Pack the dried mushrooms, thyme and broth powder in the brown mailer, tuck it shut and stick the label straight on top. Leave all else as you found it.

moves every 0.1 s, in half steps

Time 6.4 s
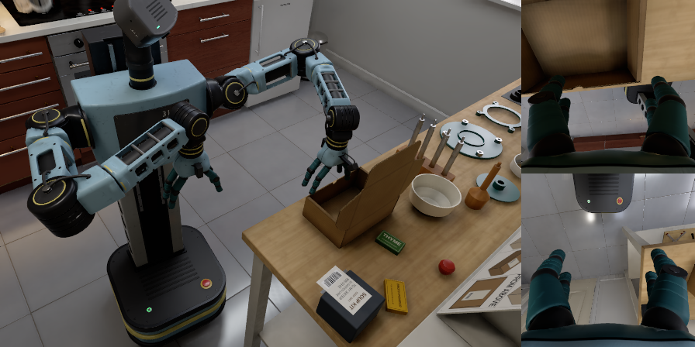C542 R470678428500600500585500552112t519434631i519566631m481566631r481434631e415642377 L563692462500600500415500448112t519566631i519434631m481434631r481566631e543632535

R498500501 L498498501
R498500499500502500500
R498500488500512500500
R497500468500530500500
R497502442499554498500 L496498501
R493502414499580498500
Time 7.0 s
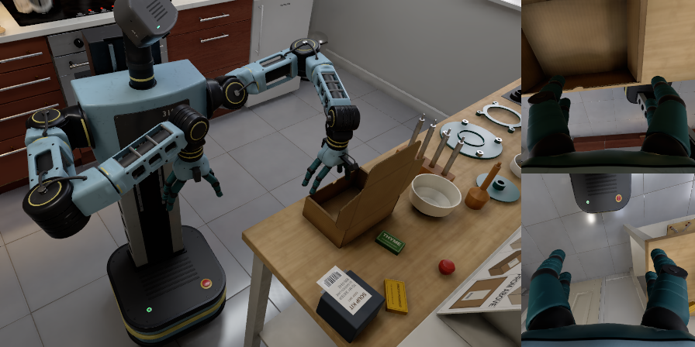C542 R470679424500600500592500540112t519434631i519566631m481566631r481434631e413642376 L563692462500600500415500448112t519566631i519434631m481434631r481566631e543632535

R487504387498604499500
R477504363498628499500
R462506338498648499500e392494474
R441506319498668499500e379492480
R416506304497686497500e361494488
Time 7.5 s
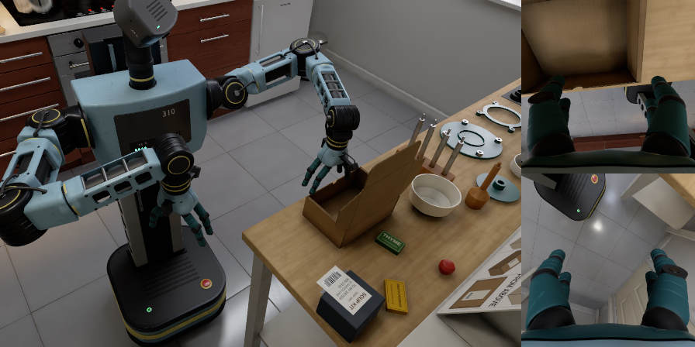C542 R465680395501600499588499453112t519434631i519566631m481566631r481434631e394642371 L563692461500600500415500448112t519566631i519434631m481434631r481566631e543632535

R386508296497702497500e356498500
R357510297499712496500e347502513
R326512304499720496500e342502529
R297514319499726496500e344508543
R272516339498728499500e345508561
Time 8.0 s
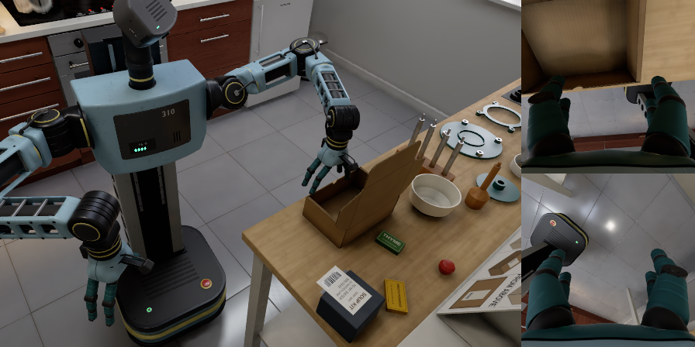C542 R437682355502600499460499408112t519434631i519566631m481566631r481434631e363643374 L563692461500600500415500448112t519566631i519434631m481434631r481566631e543632535

R255520365499726498500e357510572
R243524396499720498500e365512587
R242524427499710498500
R247528459500698500500
R261528484502684501500
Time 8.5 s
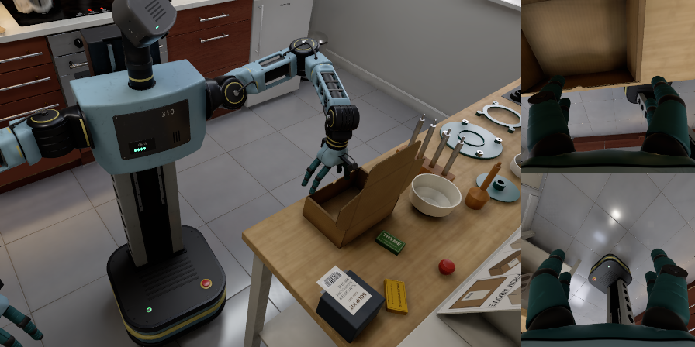C542 R386687333501600498407502536112t519434631i519566631m481566631r481434631e335645391 L563692461500600500415500448112t519566631i519434631m481434631r481566631e543632535

R281528508502668501500
R306526521502648501500e439510587
R336524531502626501500e454512576
R370520533502600501500e467514562 Le502508499
R404514529502574501500
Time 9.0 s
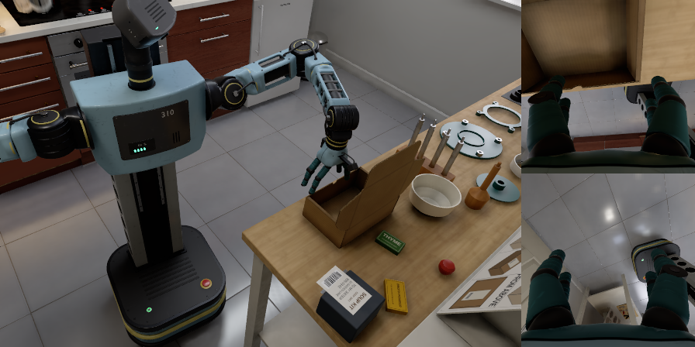C542 R348693336501600499483501599112t519434631i519566631m481566631r481434631e323648409 L563692461500600500415500448112t519566631i519434631m481434631r481566631e543633535

R439510520502548501500
R468506512501526502500
hold
hold
hold
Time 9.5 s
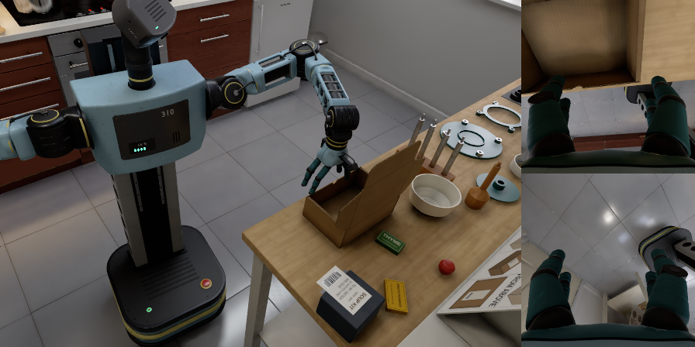C542 R340694339500600500505500600112t519434631i519566631m481566631r481434631e321648412 L563692461500600500415500448112t519566631i519434631m481434631r481566631e543633535

hold
hold
R499498504
hold
hold
R499498504
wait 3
B501500503
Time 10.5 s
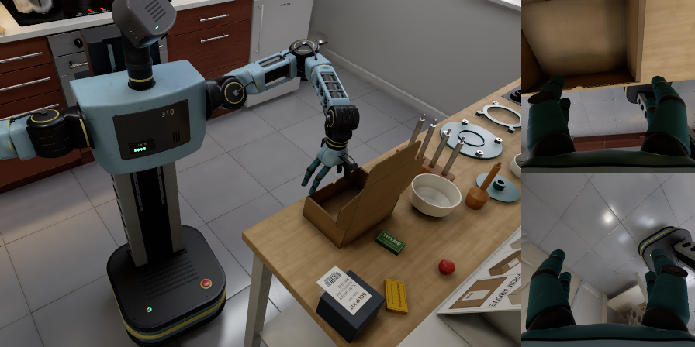C542 R340694339500600500505500600112t519434631i519566631m481566631r481434631e321648413 L563692461500600500415500448112t519566631i519434631m481434631r481566631e543633535

B502501509
B503503518
B504504526
B506505533
B508506539
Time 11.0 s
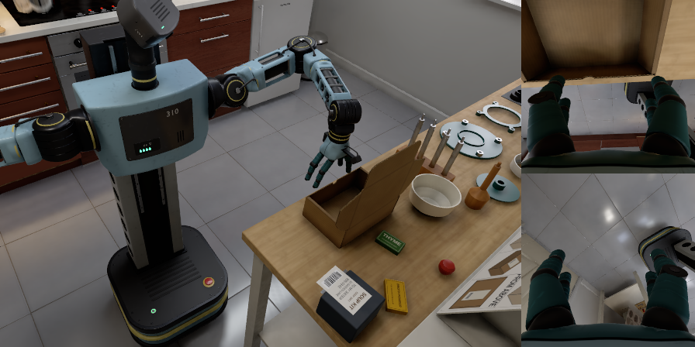C542 R353694333500600500497500600112t519434631i519566631m481566631r481434631e329648405 L566692470500600500418500442112t519566631i519434631m481434631r481566631e541633542

B509508546
B510509553
B510510560
B511510565
B512511570
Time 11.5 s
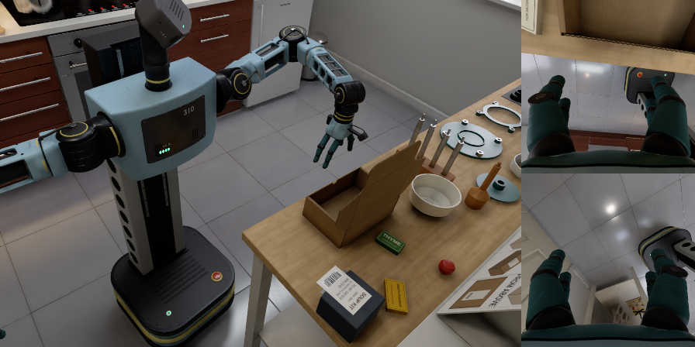C542 R391694319500600500478500598112t519434631i519566631m481566631r481434631e353648385 L573692497500600500431500427112t519566631i519434631m481434631r481566631e534633562

B514512574
B514513578
B515513582
B515514585
B515514586
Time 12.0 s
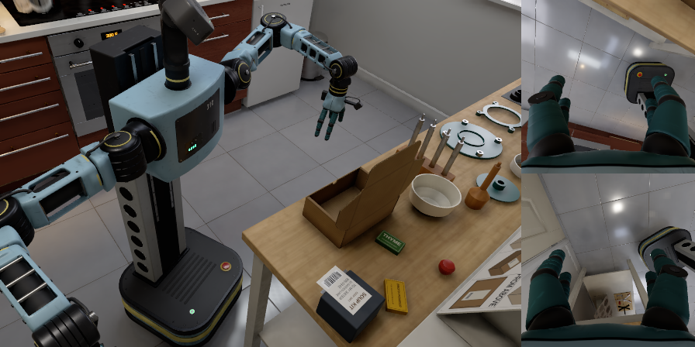C542 R449694314500600500451500587112t519434631i519566631m481566631r481434631e394648366 L573692535500600500455500411112t519566631i519434631m481434631r481566631e517633588

B515515587
B516515588
B516514588
B515514586
R498498501 B515514585
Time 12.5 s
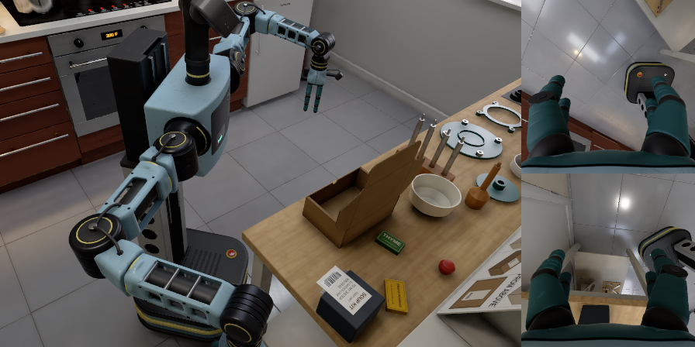C542 R512694327500600500426500568112t519434631i519566631m481566631r481434631e443648360 L561692577500600500485500401112t519566631i519434631m481434631r481566631e491633609

B515514582
B514513580
B513512576
B513511572
B512511567
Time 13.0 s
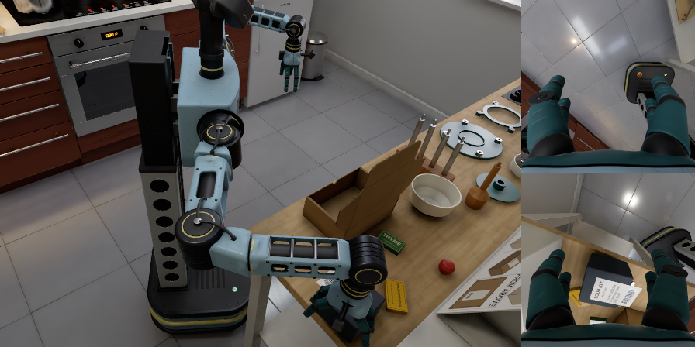C542 R562694356500600500410500544112t519434631i519566631m481566631r481434631e487648368 L539692609500600500513500401112t519566631i519434631m481434631r481566631e463633620

B511510562
B510509556
B509508549
B508507543
B507506536
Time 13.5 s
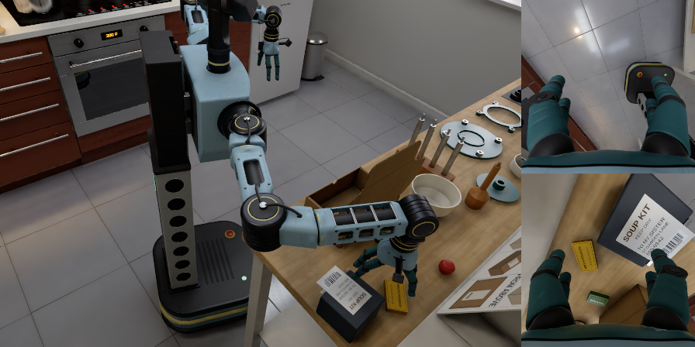C542 R591694383500600500403500526112t519434631i519566631m481566631r481434631e515648380 L519692627500600500533500405112t519566631i519434631m481434631r481566631e442633623

B506504528
B504503520
B502502513
hold
hold
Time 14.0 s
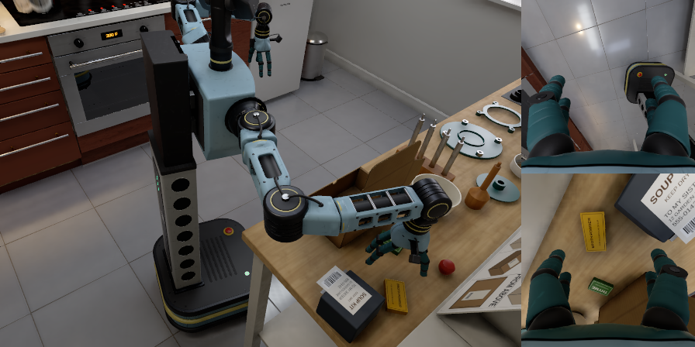C542 R599694394500600500402500519112t519434631i519566631m481566631r481434631e524648386 L511692632500600500539500408112t519566631i519434631m481434631r481566631e435633623

hold
hold
hold
hold
hold
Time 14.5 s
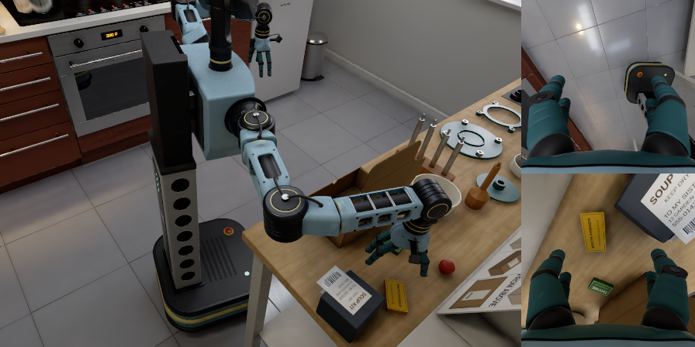C542 R599694393500600500402500519112t519434631i519566631m481566631r481434631e524648386 L511692632500600500539500408112t519566631i519434631m481434631r481566631e436633623

R501508496t500506500i500494500m500494500r500506500
R506518492t500512500i500488500m500488500r500512500
R510526491500498500500t500512500
R511528488t500511500i500489500m500489500r500511500
R511528488t500511500i500489500m500489500r500511500
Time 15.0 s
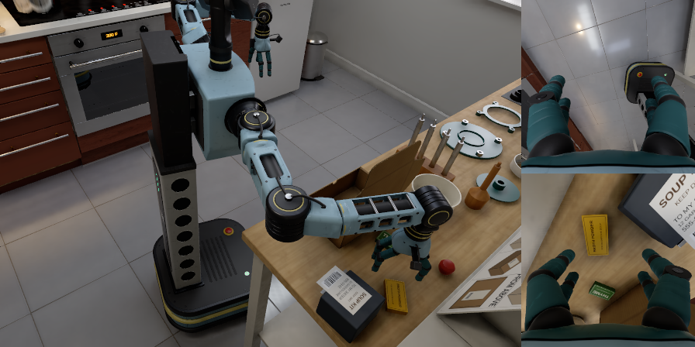C542 R601698392500600500402500519087t519449631i519552631m481552631r481448631e525648386 L511692632500600500539500408112t519566631i519434631m481434631r481566631e436633623

R509528489499498498500t500511500i500489500m500489500r500511500
R509528489t500501500i500499500m500499500r500501500
R509528489500498500500t500505500i500492500m500492500r500508500
R511528488500498500500t500502500i500496500m500496500r500504500
R512528490i500497499m500497499r500503499
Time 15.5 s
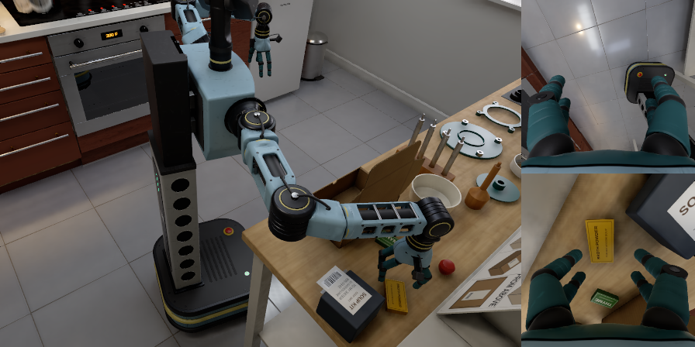C542 R604704389500600500401500517069t519458631i519543632m481542632r481458632e527648386 L511692632500600500539500408112t519566631i519434631m481434631r481566631e436633623

R512528490t500503500i500497500m500497500r500503500
R509528489499498498500t500509499i500488499m500488499r500512499
R509528489t500502500i500495500m500495500r500505500
R508532491t500497500i500502500m500502500r500498500
R508544491t500495500
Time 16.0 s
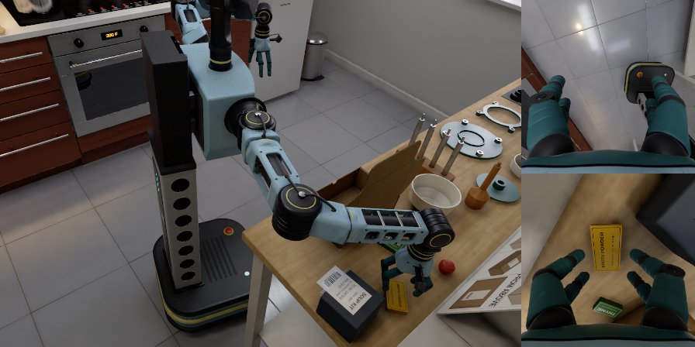C542 R606711387500600500401500516062t519460631i519538631m481538631r481462631e529648387 L511692632500600500539500408112t519566631i519434631m481434631r481566631e436633623

R507558494500498500500
R503560495
R501550498
R498532499
hold
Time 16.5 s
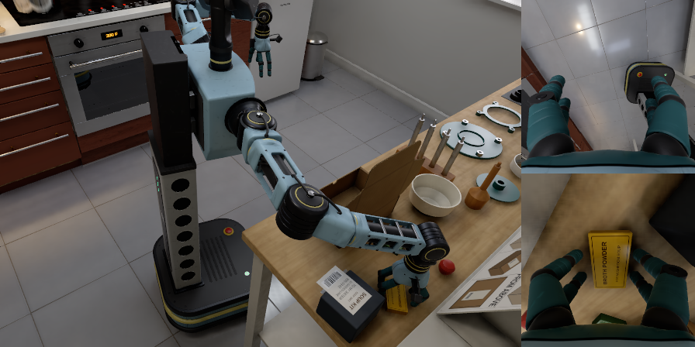C542 R607721387499600500401499515066t519458631i519541631m481541631r481459631e532649388 L511692632500600500539500408112t519566631i519434631m481434631r481566631e436633623

hold
Rt500506500i500494500m500494500r500506500
Rt500512500i500488500m500488500r500512500
Rt500512500
Rt500512500i500488500m500488500r500512500
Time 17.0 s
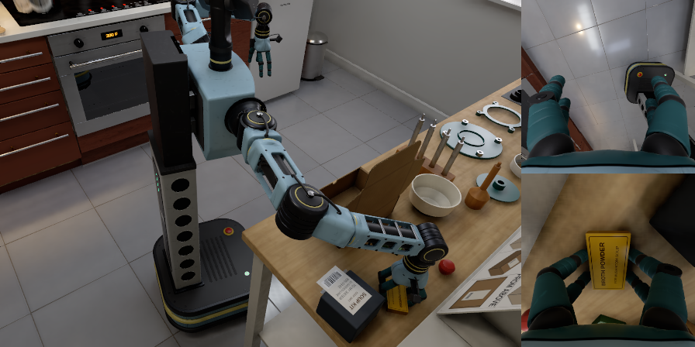C542 R607721387500600500401500515048t519469631i519533632m481533632r481468632e532649388 L511692632500600500539500408112t519566631i519434631m481434631r481566631e436633623

Rt500502499i500495499m500495499r500504499
Rt500507498i500487497m500488497r500512497
Rt500512497i500479495m500480495r500519495
Rt500513497i500480495m500480495r500520495
hold
hold
Ri500480495
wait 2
R496462499499502498500
R494426500501502496500
R486396502503504495500
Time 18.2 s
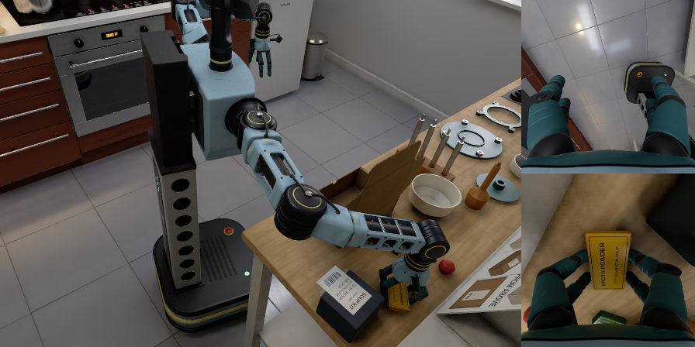C542 R607717387501600500401501516046t519469631i519532631m481532631r481469631e530648388 L512692632500600500539500408112t519566631i519434631m481434631r481566631e436633623

R478386503504504493500e461500487
R466374506507508489500e448504488
R454364508508512485500e435512486
R438358515513516479500
R425360523515518479500
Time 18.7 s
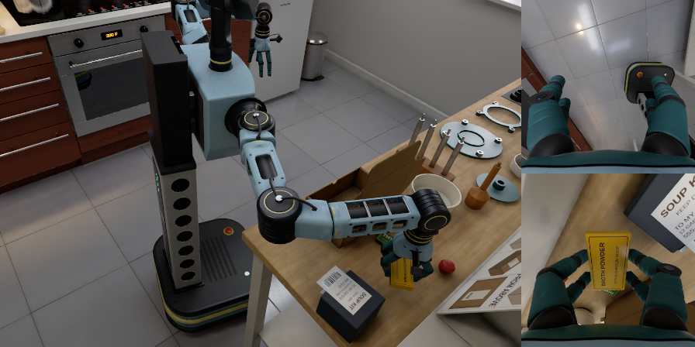C542 R600691388510599504403509522046t519469631i519532631m481532631r481469631e519649385 L511692632500600500539500408112t519566631i519434631m481434631r481566631e436633623

R411368531519522480500
R401376540521526481500e411508497
R392390551524530484500e396486502
R386402564526532490500e392474508
R384418579527534498500e403476512
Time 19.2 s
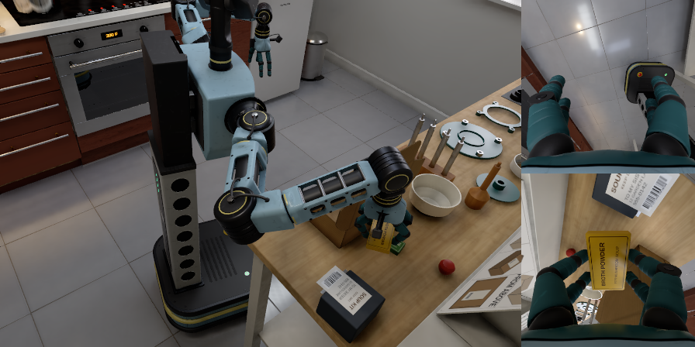C542 R581667397526595514411518542046t519469631i519532631m481532631r481469631e499649384 L511692632500600500539500408112t519566631i519434631m481434631r481566631e436633623

R386432593530536508500
R393454610529538519500
R403472621526540532500
R421496632520542544500e498466501
R440516639514544554500e536454493
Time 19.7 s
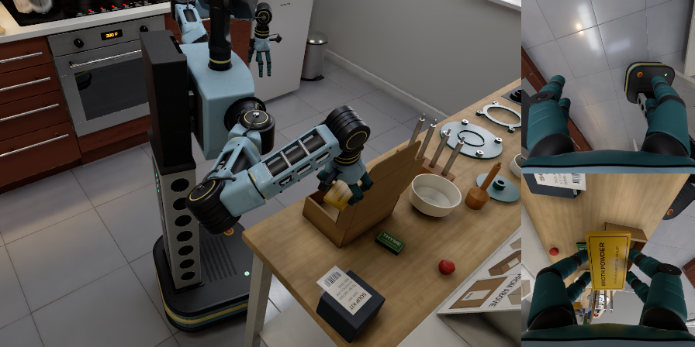C542 R560657419520595523425500566046t519469631i519532631m481532631r481469631e487645387 L511692632500600500539500408112t519566631i519434631m481434631r481566631e436633623

R469544641505542559500
R497566637496538557500
R526590622487528546500
R548606603480516529500
R561612578478502511500
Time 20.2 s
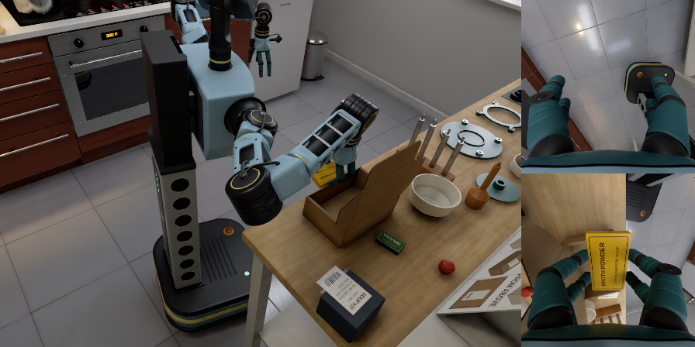C542 R560671445491598516447482583046t519469631i519532631m481532631r481469631e510635385 L511692632500600500539500408112t519566631i519434631m481434631r481566631e436633623

R566612559477492494500
R563606542478482484500
R555596529480478477500
R537566518488482481500
R519536509
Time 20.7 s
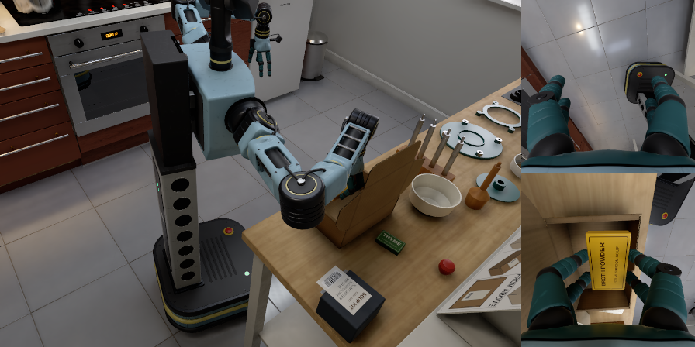C542 R572691453498600501439498579046t519469631i519532631m481532631r481469631e532641388 L511692632500600500539500408112t519566631i519434631m481434631r481566631e435633623

hold
hold
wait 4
R499500498
hold
hold
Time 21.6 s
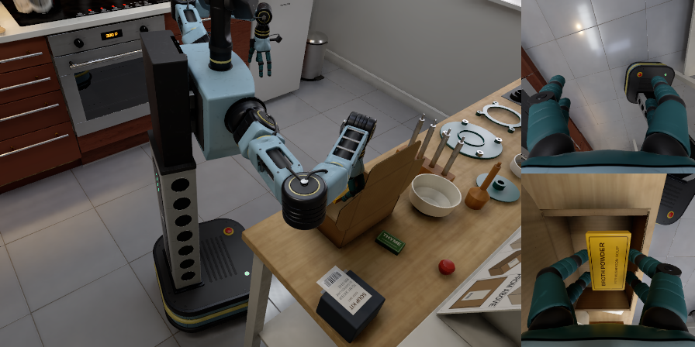C542 R573693454500600500437500578046t519469631i519532631m481532631r481469631e533641389 L511692632500600500539500408112t519566631i519434631m481434631r481566631e436633623

R507516483
R514534471
R515558468
R511574476
R506588486
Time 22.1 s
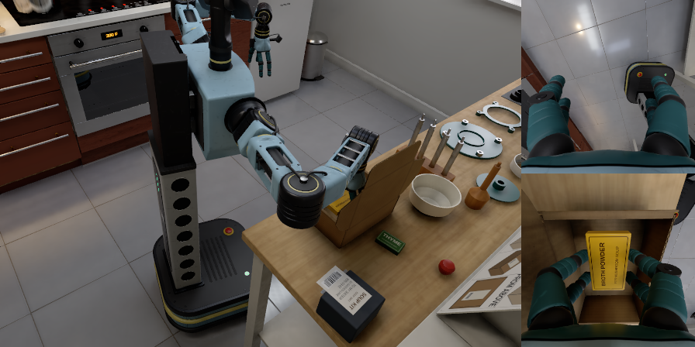C542 R576703449500600500438500578046t519469631i519532631m481532631r481469631e530640388 L511692632500600500539500408112t519566631i519434631m481434631r481566631e436633623

R500592494
R497580497
R498566499499500498500
R498550499
R498538499t500509499i500485497m500485497r500514497
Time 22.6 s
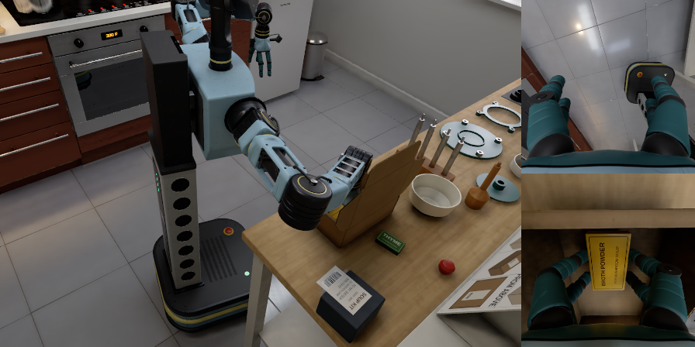C542 R576718449500600500438500578046t519469631i519532631m481532631r481469631e533642389 L511692632500600500539500408112t519566631i519434631m481434631r481566631e436633623

R498524499t500503499i500495499m500495499r500505499
Rt500499500i500501500m500501500r500499500
Rt500497500i500503500m500503500r500497500
Rt500495500i500505500m500505500r500495500
Rt500494500i500506500m500506500r500494500
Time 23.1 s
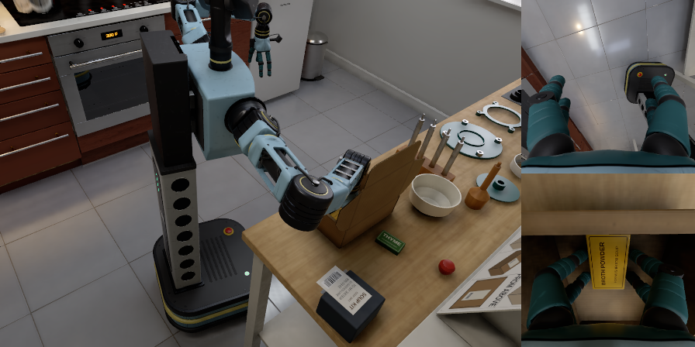C542 R576720449500600500438500578055t519465631i519536631m481535631r481465631e534642389 L511692632500600500539500408112t519566631i519434631m481434631r481566631e436633623

Ri500504500
Rm500502500
Rr500499500
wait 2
R498464501
R497426503
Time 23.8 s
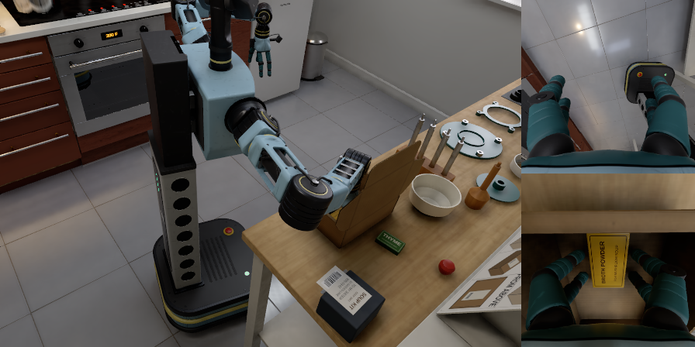C542 R576718449500600500438500578061t519461631i519538631m481539631r481461631e533642389 L511692632500600500539500408112t519566631i519434631m481434631r481566631e436633623

R495386504501498502500e479488492
R490368501503496503500
R480356504506492505500
R466354504511488507500
R449356505516482510500
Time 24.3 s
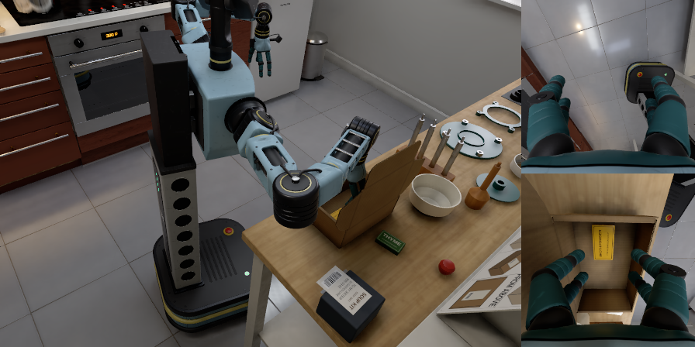C542 R573690450499600503434497575061t519461631i519539631m481539631r481461631e528639387 L511692632500600500539500408112t519566631i519434631m481434631r481566631e436633623

R434362501520476511500
R421368488526466509500
R412376472528458504500e406496487
R416390444529450493500e375512488
R425404416526446484500t500499501i500502500m500502500r500499500e355520496
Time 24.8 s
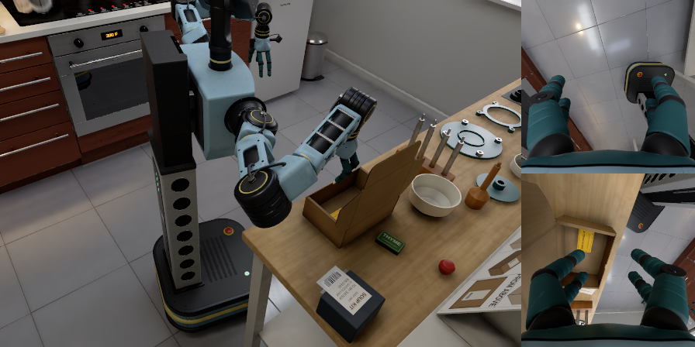C542 R557665445495598519417485554061t519461631i519539631m481539631r481461631e511637385 L511692632500600500539500408112t519566631i519434631m481434631r481566631e436633623

R452426389520442471500e352520509
R480444370511442461500t500499500i500501500e379528515
R517464361501442456500r500499500
R546480363492442454500
R578498376485440458500e499514498
